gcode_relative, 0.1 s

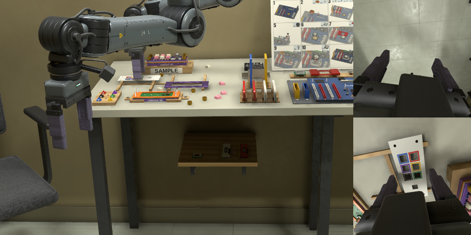R 436 -254 33, 0 0 -100, 27 -96 0, 71. L 166 627 169, 0 0 -100, 0 -100 0, 94. Base. Camera -470 1595 616, 36 -87 -35, -93 -37 -5

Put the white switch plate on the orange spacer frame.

T1 G91 G1 X0.1 Y0.1 Z-3.6
